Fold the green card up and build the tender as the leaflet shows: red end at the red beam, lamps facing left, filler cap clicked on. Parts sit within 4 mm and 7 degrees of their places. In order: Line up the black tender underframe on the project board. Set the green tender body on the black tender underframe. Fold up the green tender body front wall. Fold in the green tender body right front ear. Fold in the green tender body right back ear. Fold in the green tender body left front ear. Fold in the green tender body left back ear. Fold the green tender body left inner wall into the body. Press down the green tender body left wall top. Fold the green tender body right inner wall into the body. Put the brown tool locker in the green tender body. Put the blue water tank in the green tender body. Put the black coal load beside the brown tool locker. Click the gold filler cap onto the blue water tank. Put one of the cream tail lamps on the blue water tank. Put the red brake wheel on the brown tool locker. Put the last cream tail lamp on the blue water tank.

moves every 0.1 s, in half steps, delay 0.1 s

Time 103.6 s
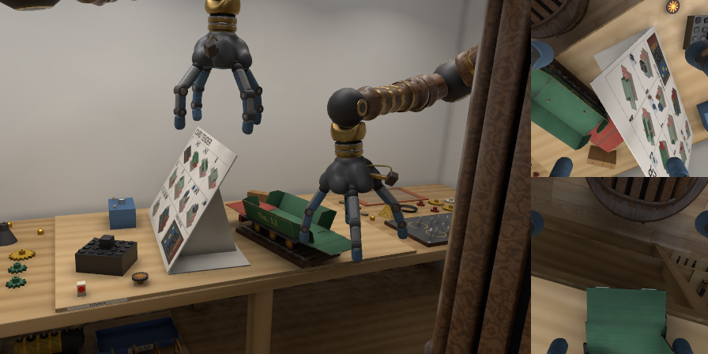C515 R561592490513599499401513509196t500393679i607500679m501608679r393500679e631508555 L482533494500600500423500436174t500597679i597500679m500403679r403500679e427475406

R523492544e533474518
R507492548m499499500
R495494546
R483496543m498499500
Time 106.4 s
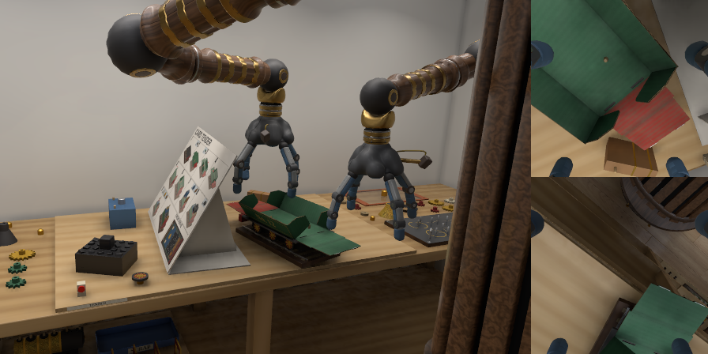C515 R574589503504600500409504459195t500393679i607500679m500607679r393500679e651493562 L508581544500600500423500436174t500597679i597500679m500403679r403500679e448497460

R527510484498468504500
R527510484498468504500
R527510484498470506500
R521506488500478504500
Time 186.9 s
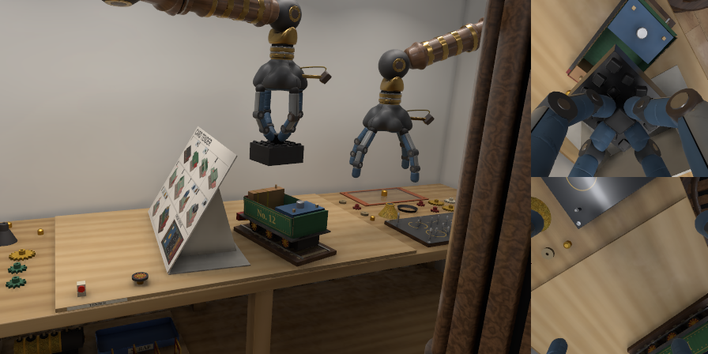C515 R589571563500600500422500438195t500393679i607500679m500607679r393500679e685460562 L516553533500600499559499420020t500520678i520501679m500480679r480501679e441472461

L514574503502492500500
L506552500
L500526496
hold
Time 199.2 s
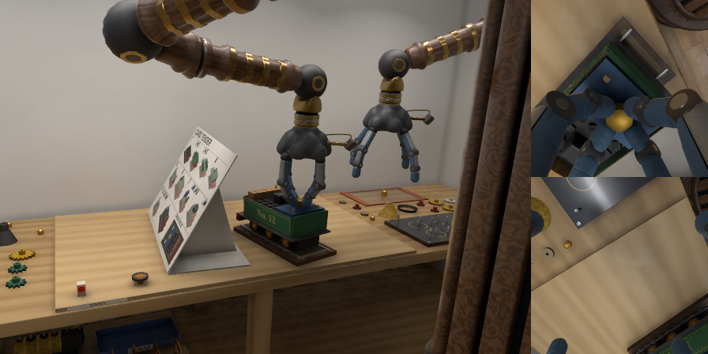C515 R589571563500600500422500438195t500393679i607500679m500607679r393500679e685460562 L530583518499600500562501421021t500520678i520500678m500480678r480500678e446491461

L502506498
L500512498
L500518496
L500524496
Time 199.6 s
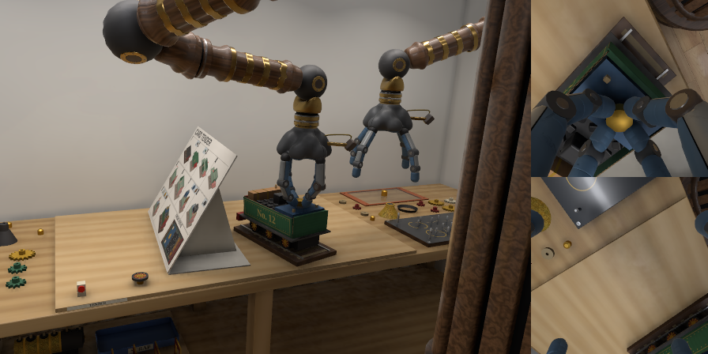C515 R589571563500600500422500438195t500393679i607500679m500607679r393500679e685460562 L530583518499600501562501421021t500520678i520500678m500480678r480500678e446491461

L500528498i467500478m500533477
L500528498
L500520496e502504502
L500508496
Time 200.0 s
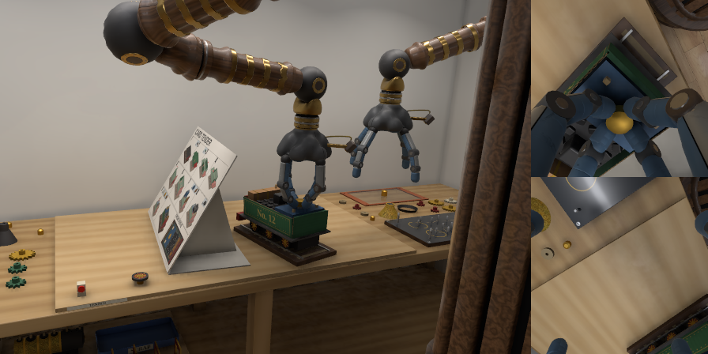C515 R589571563500600500422500438195t500393679i607500679m500607679r393500679e685460562 L530584518499600501562501421020t500520677i520500677m499480677r480500677e446491461

L500500496
L500492496
L500492496
hold
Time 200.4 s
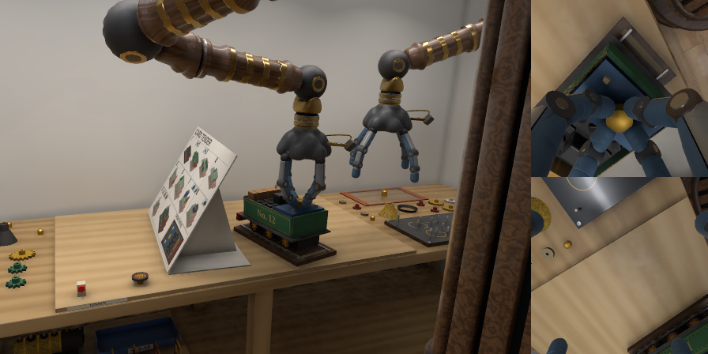C515 R589571563500600500422500438195t500393679i607500679m500607679r393500679e685460562 L530583518499600500562501421021t500520678i520500678m500480678r480500678e446491461

hold
hold
hold
L502502500
L504506502
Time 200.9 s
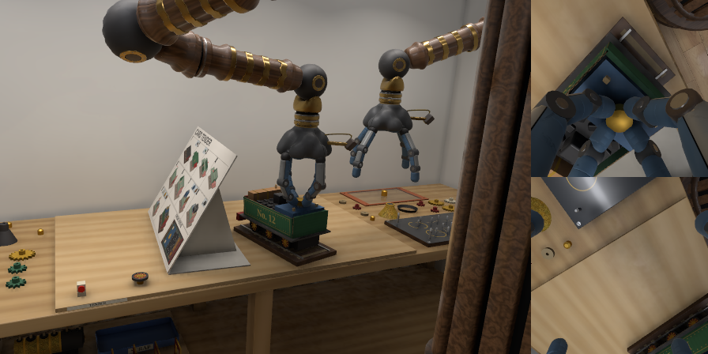C515 R589571563500600500422500438195t500393679i607500679m500607679r393500679e685460562 L530583518499600500562501421021t500520678i520500678m500480678r480500678e446491461

hold
hold
Lt500483490i474500484m500526484r526500484
Lt500494497i491500496m500509496r509500496
Lt500501500i501500500m500499500r499500500
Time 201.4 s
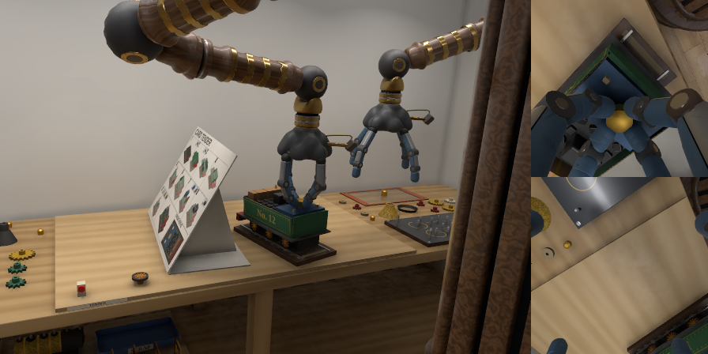C515 R589571563500600500422500438195t500393679i607500679m500607679r393500679e685460562 L530583519499600500562501421023t500521678i521500678m499478678r478500678e446491461

Lt500501500i501500500
Lt500502499i501500499m500499499r499500499
Lt500502499i502500499m500499499r499500499
Lt500504500i504500500m500497500r497500500
Li504500500m500496500r497500500
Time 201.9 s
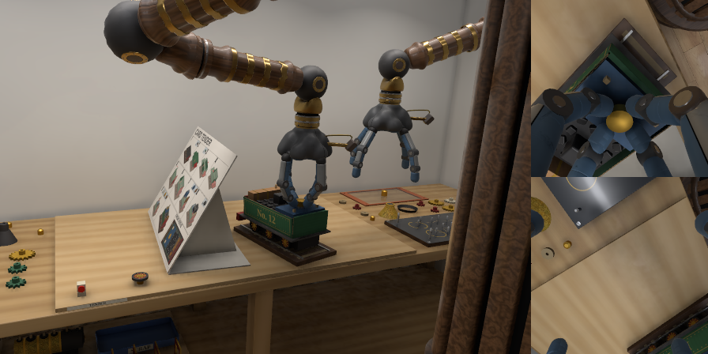C515 R589571563500600500422500438195t500393679i607500679m500607679r393500679e685460562 L530583519499600500562501421028t500524677i524500678m499476678r476500678e446491461

Lt500501500i502500500m500497500
Lt500501500i502500500m500498500r498500500
Lt500501501i502500501m501498501r498500501
Lt500502501r498500501
hold
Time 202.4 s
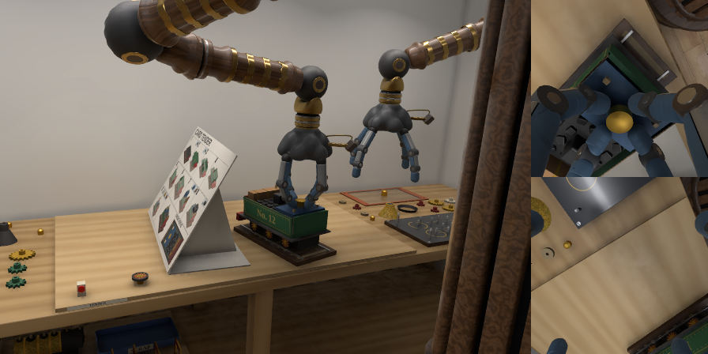C515 R589571563500600500422500438195t500393679i607500679m500607679r393500679e685460562 L530583519499600500562501421035t500527679i527500678m500473679r473500679e446491461

hold
L500476496t500501500i501500500r499500500
L498452496500502500500t500499500i499500500m500501500r501500500
L489430493500510500500i500500501r501500500e484452499
L481414485500518500500t500499500e477434494
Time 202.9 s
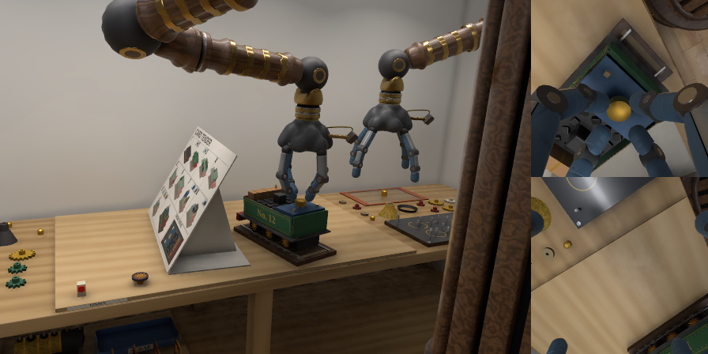C515 R589571563500600500422500438195t500393679i607500679m500607679r393500679e685460562 L529574518499600500559501419035t500527679i527500679m500473679r473500679e444486461

L473402482500526500500
L468402478498530500500i500500499
L462408475498532500500m500499500
L458416471498534500500r499500500e471436456
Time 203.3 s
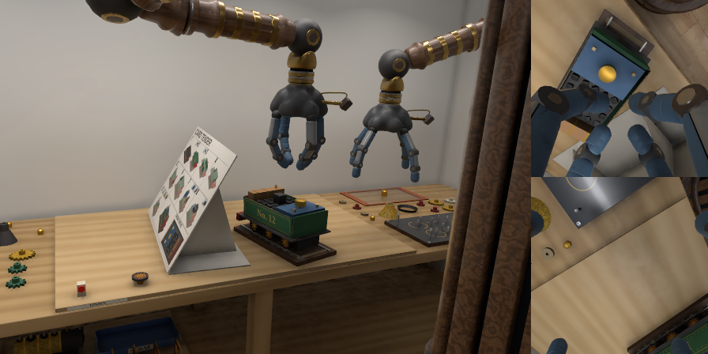C515 R589571563500600500422500438195t500393679i607500679m500607679r393500679e685460562 L522553514499600501541501409034t500527679i527500679m500473679r473500679e438471455

L447430466498534500500e468440440
L439448460498532500500e467450426
L428466453498532500500e470466414
L420480448498532500500e471476400
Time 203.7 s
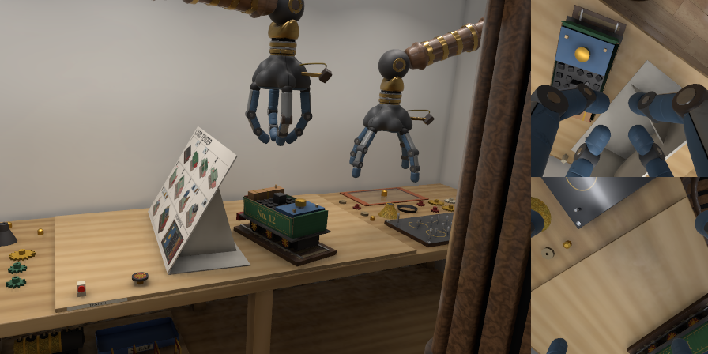C515 R589571563500600500422500438195t500393679i607500679m500607679r393500679e685460562 L507541504500600500513500401035t500527679i527500678m500472679r472500679e431460438

L412490444500532500500e476482389
L410498442500532500500e484484387
L410502442498532500500e490486390
L412506442498532502500e496490394
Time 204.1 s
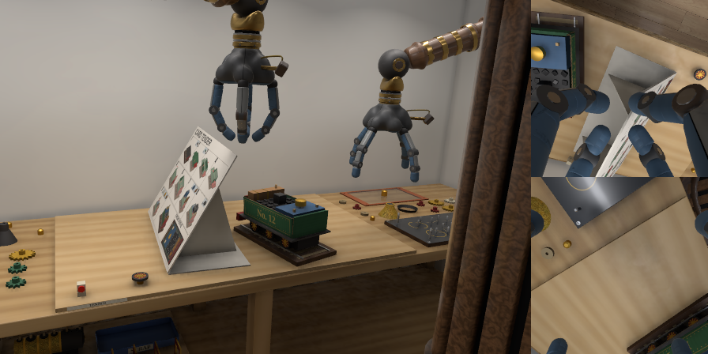C515 R589571563500600500422500438195t500393679i607500679m500607679r393500679e685460562 L489541494500600500491500400035t500527679i527500678m500472679r472500679e426456411

L416514444500534502500e503492400
L420524448500534500500e508498409
L422536449500532500500e510504419
L426548451498532502500
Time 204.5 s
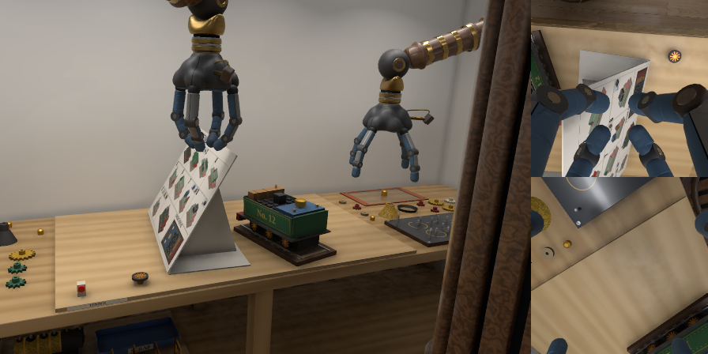C515 R589570563500600500422500438195t500393679i607500679m500607679r393500679e685460562 L468547481501600500464500407035t500527679i527500678m500472679r472500679e428455389

L430558453500532502500
L433566455500532502500
L431566455500532502500
L433566455500534502500e512512465
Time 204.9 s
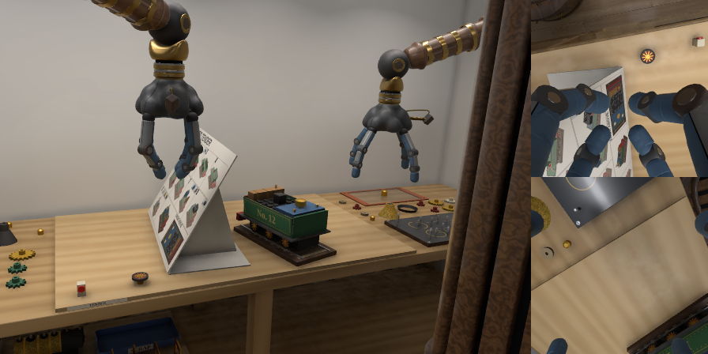C515 R589571563500600500422500438195t500393679i607500679m500607679r393500679e685460562 L454561472500600500444500417035t500527679i527500678m500472679r472500679e431460375

L435566455500532502500
L433564457500532502500
L433564457500532502500
L435568455500532502500
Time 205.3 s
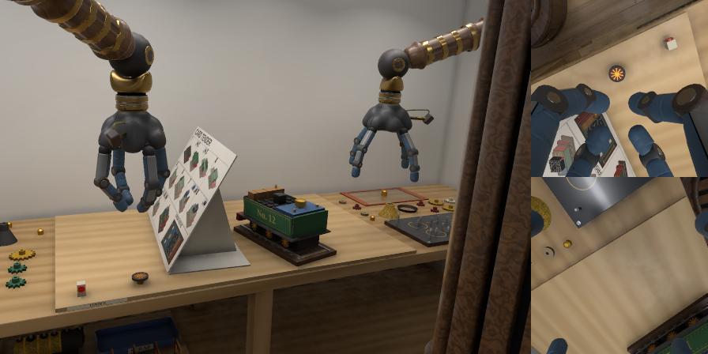C515 R589571563500600500422500438195t500393679i607500679m500607679r393500679e685460562 L437578462500600500423500436035t500527679i528500678m500472679r472500679e433463367

L433566455500532502500e507520487
L433564457500532502500e504516496
L439564460500530502500e504522496
L449562466500526502500e502528502
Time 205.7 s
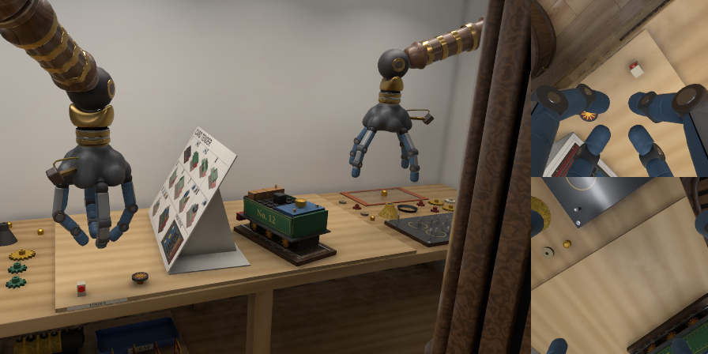C515 R589571563500600500422500438195t500393679i607500679m500607679r393500679e685460562 L422593452500600500410500456035t500527679i528500678m500472679r472500679e435468364

L470552478500516502500e501530508
L489542491500506502500e499528512
L502524498
hold
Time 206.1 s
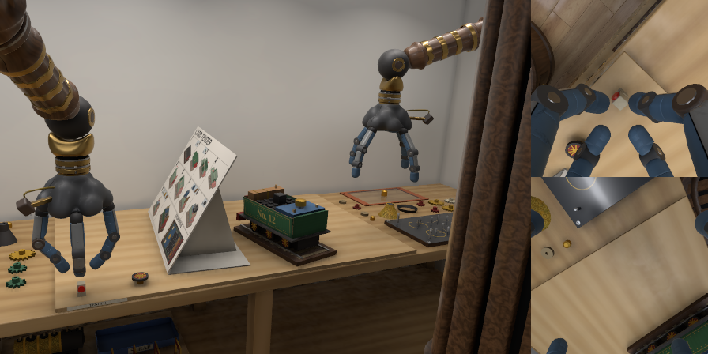C515 R589571563500600500422500438195t500393679i607500679m500607679r393500679e685460562 L419601450500600500408500460035t500527679i528500678m500472679r472500679e435473365

hold
hold
hold
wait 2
L504496502
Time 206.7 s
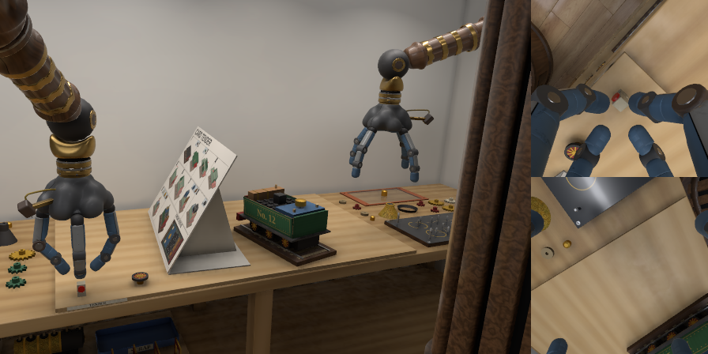C515 R589571563500600500422500438195t500393679i607500679m500607679r393500679e685460562 L419601450500600500408500460035t500527679i528500678m500472679r472500679e435473365

hold
hold
hold
L502514498
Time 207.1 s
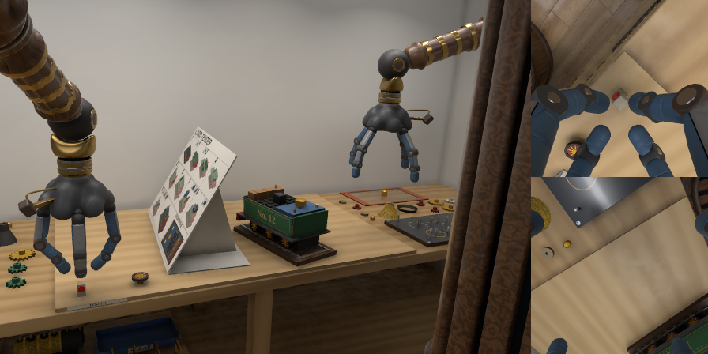C515 R589571563500600500422500438195t500393679i607500679m500607679r393500679e685460562 L420601451500600500408500460035t500527679i528500678m500472679r472500679e435473365

L502530498
L504538498502502500500
L502536498
L502532498500500500500
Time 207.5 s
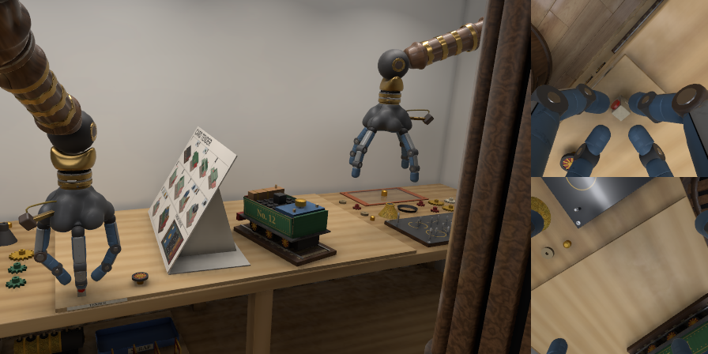C515 R589571563500600500422500438195t500393679i607500679m500607679r393500679e685460562 L420608451500600500408500461035t500527679i528500678m500472679r472500679e436478366

L502524500
L504510500
hold
L502498498
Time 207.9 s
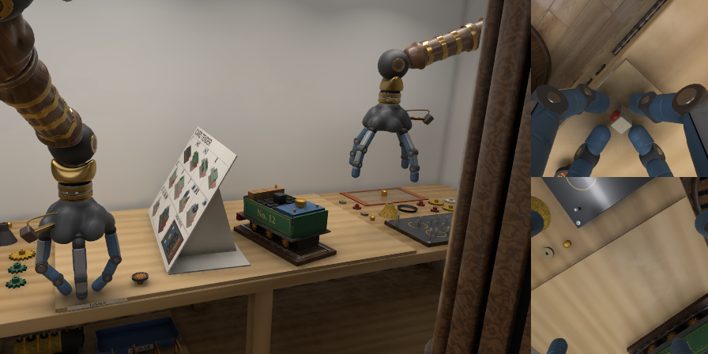C515 R589571563500600500422500438195t500393679i607500679m500607679r393500679e685460562 L420612451500600500408500461035t500527679i528500678m500472679r472500679e436481367

Lt500498500i498500500m500502500r503500500
Lt500496500i496500500m500505500r505500500
Lt500496500
Lt500496500i496500500m500505500r505500500
Lt500496500i496500500m500505500r505500500
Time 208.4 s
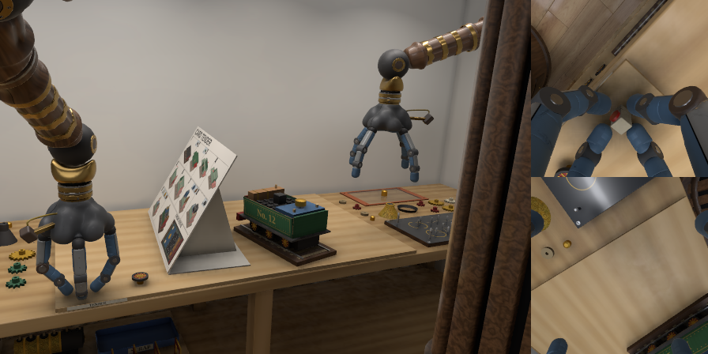C515 R589571563500600500422500438195t500393679i607500679m500607679r393500679e685460562 L420612451500600500408500461027t500523679i524500678m500476679r477500679e436481367

Lt500496500i496500500m500505500r505500500
Lt500496500i496500500m500505500r505500500
Lt500496500i496500500m500505500r505500500
Lt500496500i495500500m500505500r506500500
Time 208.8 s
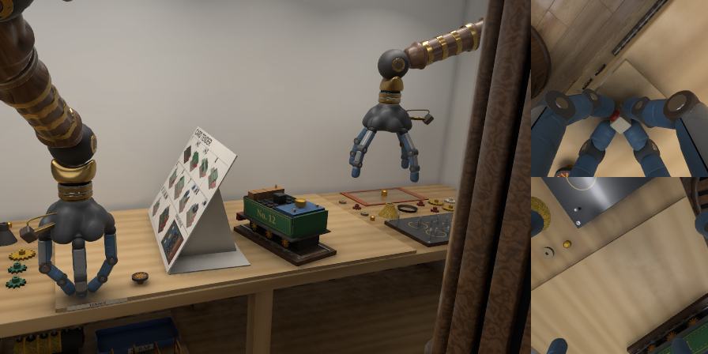C515 R589571563500600500422500438195t500393679i607500679m500607679r393500679e685460562 L420612451500600500408500461016t500517679i520500679m500482679r482500679e436481367

Lt500495500i498500500m500506500r503500500
Lt500499499i497500499m500503498r504500498
Lt500496497i493500496m500507495r508500495
Lt500493495i488500493m500512492r513500492
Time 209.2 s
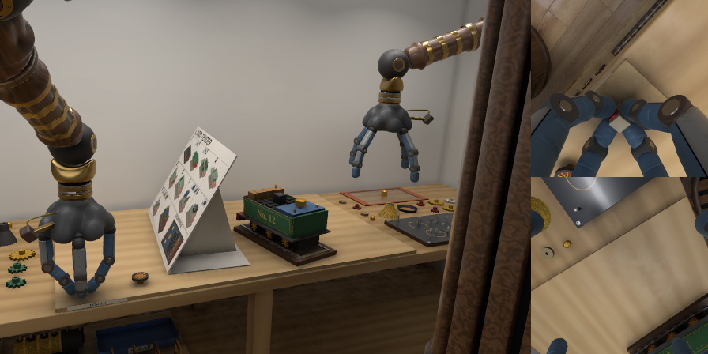C515 R589571563500600500422500438195t500393679i607500679m500607679r393500679e685460562 L420612451500600500408500461013t500516679i519500679m500484679r484500680e436481367

Li488500493
Lt500493496
hold
hold
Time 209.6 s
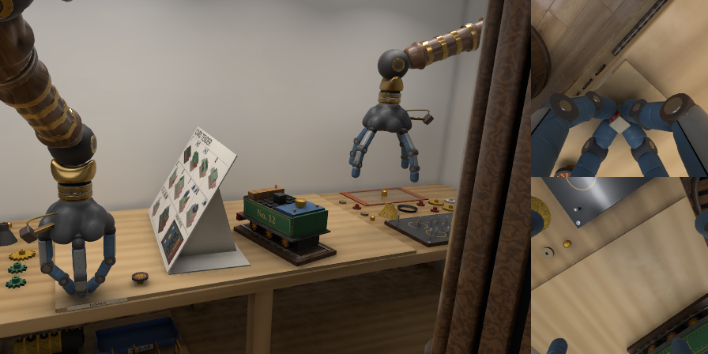C515 R589571563500600500422500438195t500393679i607500679m500607679r393500679e685460562 L420612451500600500408500461011t500516678i518500678m500485679r485500679e436481367

L504474500
L508450501
L521428511500498500500e492454499
L535414518e490446503
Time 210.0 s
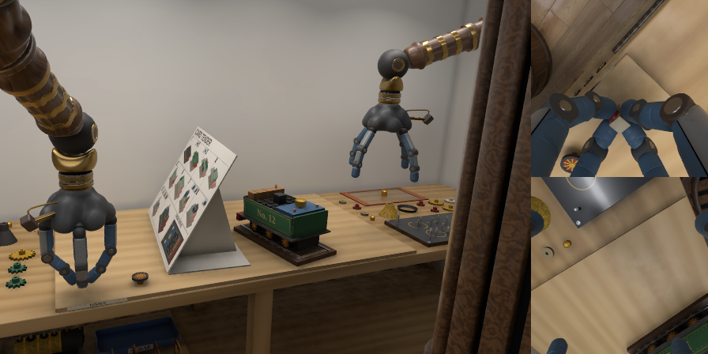C515 R589571563500600500422500438195t500393679i607500679m500607679r393500679e685460562 L421603452500600500408500460011t500516678i518500678m500485679r485500679e436475365

L544406523500498500500e492448503
L548404525500496500500e494448500
L550404525e493448511
L548404525500498498500e493446513
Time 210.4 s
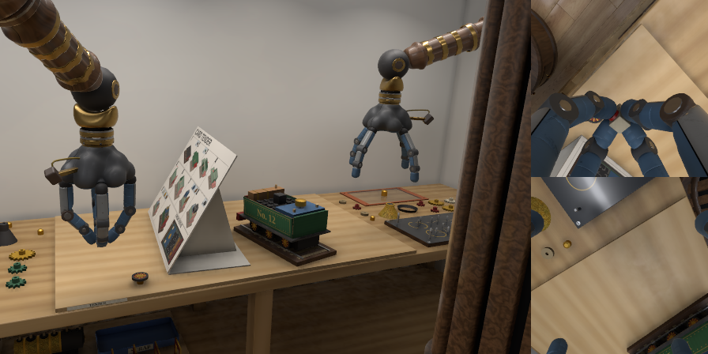C515 R589571563500600500422500438195t500393679i607500679m500607679r393500679e685460562 L431582457499600500409499458011t500516678i518500678m500485679r485500679e434462364

L548404525500496498500
L548404525500496498500
L550406527500496498500
L550404527e496446522
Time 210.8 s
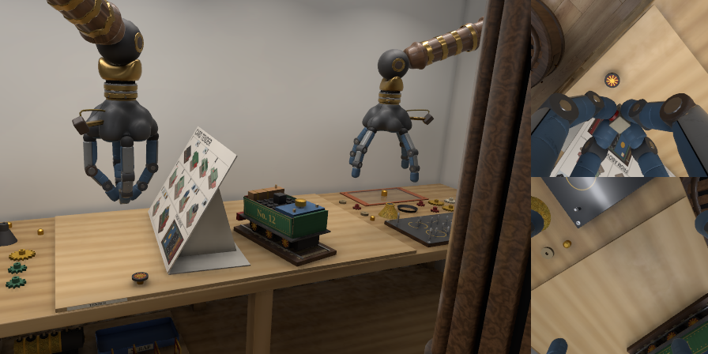C515 R589571563500600500422500438195t500393679i607500679m500607679r393500679e685460562 L441561462499600500410500455011t500516678i518500678m500485679r485500679e434451366

L550404527500498498500e496442528
L548404527500496498500e498444526
L548404525e500446526
L548404525500496498500e500450528
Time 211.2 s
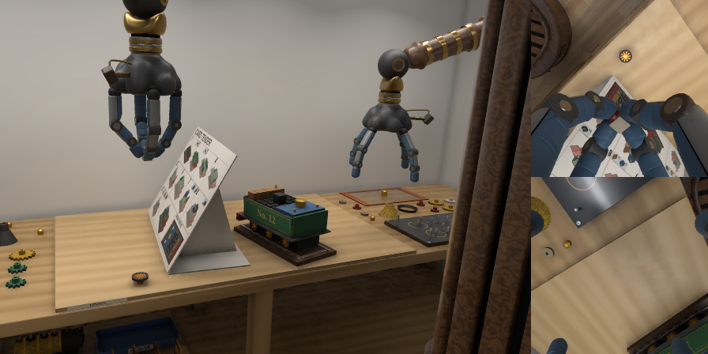C515 R589571563500600500422500438195t500393679i607500679m500607679r393500679e685460562 L453538469500600500412500453011t500516678i518500678m500485679r485500679e434437370

L550404525e502448530
L550404527500498498500e504444534
L548404527500496498500e506444534
L550404527e504454534
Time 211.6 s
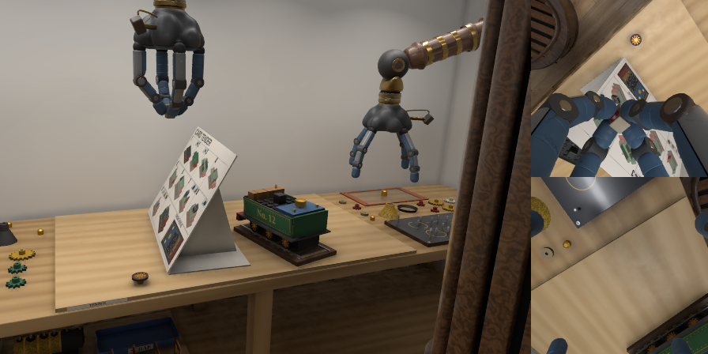C515 R589571563500600500422500438195t500393679i607500679m500607679r393500679e685460562 L463517474500600500413500451011t500516678i518500678m500485679r485500679e436424375

L554412528500498498500e491494537
L556420530500496498500e487500547
L563434536500496498500e488490561
L571448539500496500500e481506578
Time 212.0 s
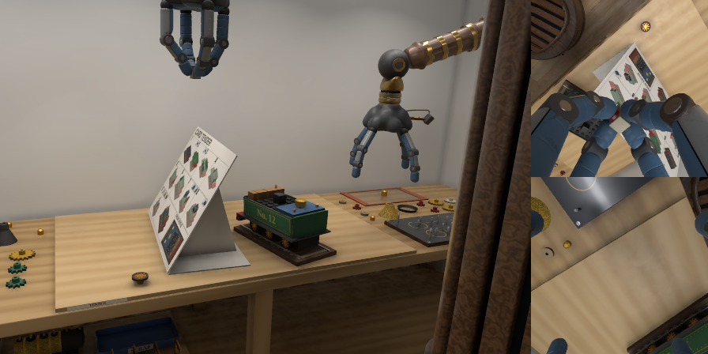C515 R589571563500600500422500438195t500393679i607500679m500607679r393500679e685460562 L474503480500600500414500449011t500516678i518500678m500485679r485500679e435420384

L581466544e480510592
L588480548500498498500e491490603
L594490551500496498500e490504615
L596496551e491524625
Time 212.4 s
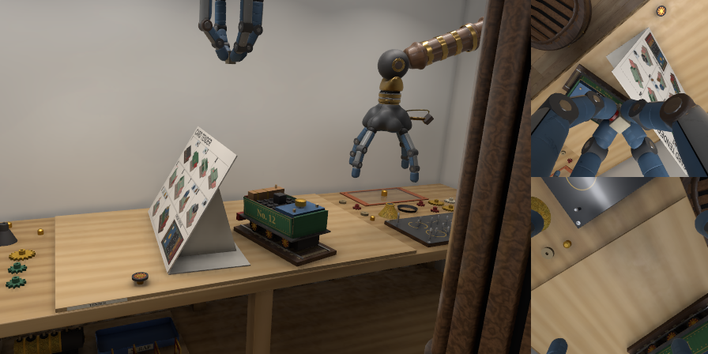C515 R589571563500600500422501438195t500393679i607500679m500607679r393500679e685460562 L495498492499600500416499446011t500516678i518500678m500485679r485500679e432420405

L592506550500498498500
L583516544500496498500
L573530535
L560546528502498500500e512514581
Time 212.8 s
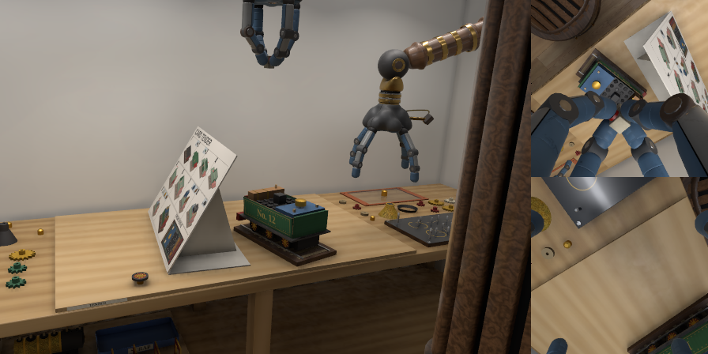C515 R589571563500600500422500438195t500393679i607500679m500607679r393500679e685460562 L510502501500600499417499445011t500516678i518500678m500485679r485500679e434422430

L546566521502496500500e507526568
L533582516502496498500e504540558
L521594511502496498500e501552548
L514602505e499560540
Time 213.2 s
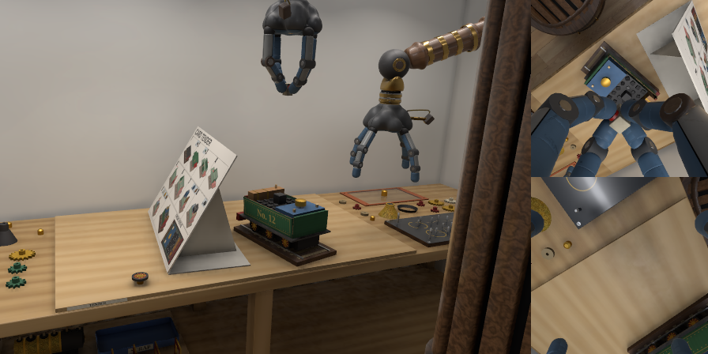C515 R589571563500600500422500438195t500393679i607500679m500607679r393500679e685460562 L519522505500600499418500442011t500516678i518500678m500485679r485500679e436429444

L514604505502498500500e501568542
L514604505502496500500e503568540
L514604505e505570538
L516604505502498500500e507574536
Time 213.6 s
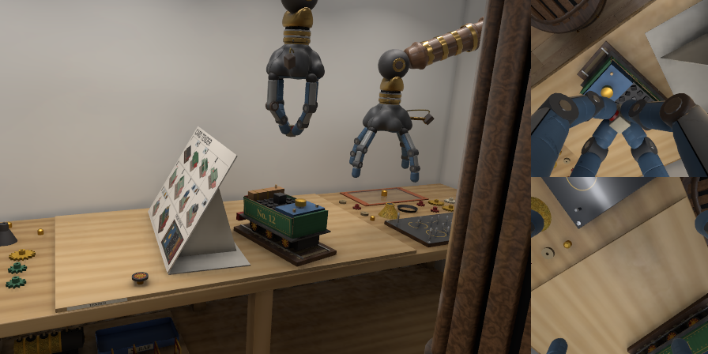C515 R589571563500600500422500438195t500393679i607500679m500607679r393500679e685460562 L522546507500600499420500441011t500516678i518500678m500485679r485500679e437444453

L516604505502496500500e511572535
L514604505502496500500
L512600503
L512592503502498500500
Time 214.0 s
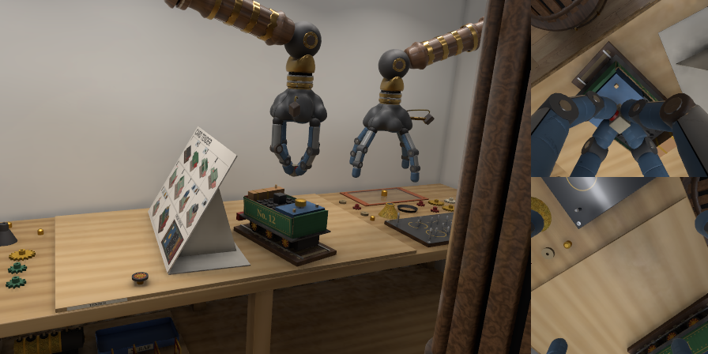C515 R589571563500600500422500438195t500393679i607500679m500607679r393500679e685460562 L525566508500600500421500439011t500516678i518500678m500485679r485500679e440460460

L508572501e511550515
L502552498
L500526498
Li488501493m500510494
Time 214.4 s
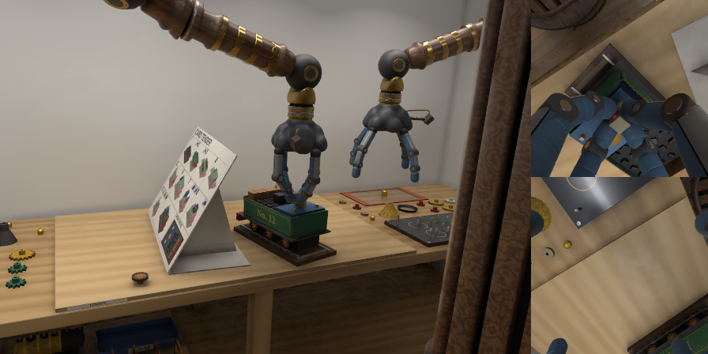C515 R589571563500600500422500438195t500393679i607500679m500607679r393500679e685460562 L526578509500600500421500438011t500516678i518500678m500485678r485500679e441468462

hold
hold
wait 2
L500500496
L498500496
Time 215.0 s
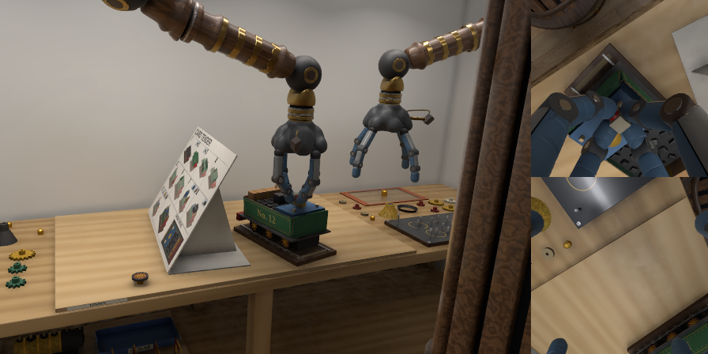C515 R589571563500600500422500438195t500393679i607500679m500607679r393500679e685460562 L526578509500600500421501438011t500516678i518500678m500485678r485500679e441468462

hold
hold
hold
L502506498498496504500
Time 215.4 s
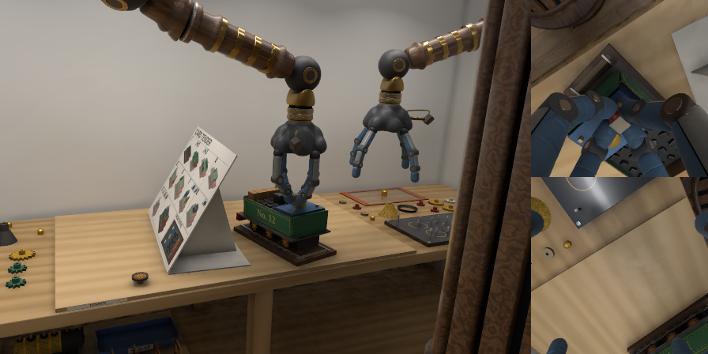C515 R589571563500600500422500438195t500393679i607500679m500607679r393500679e685460562 L525578509500600500422500438011t500516678i518500678m500485678r485500679e441468461

L504512498
L504516500500498504500
L502516500500498502500
L500514498
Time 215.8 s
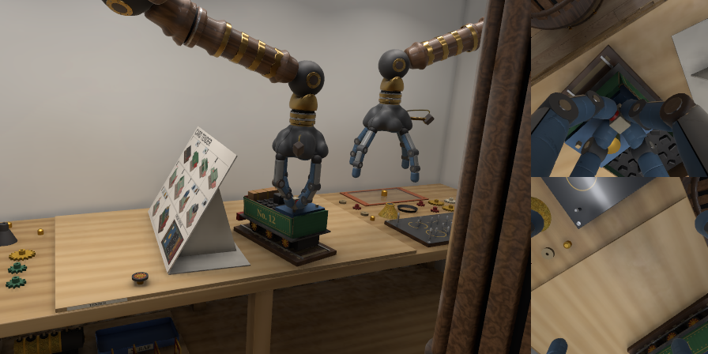C515 R589571563500600500422500438195t500393679i607500679m500607679r393500679e685460562 L526582509498600499423498436011t500516678i518500678m500485678r485500679e443471464

L500512496
L500508496
L500502498
Li488500494m500509495r512501493
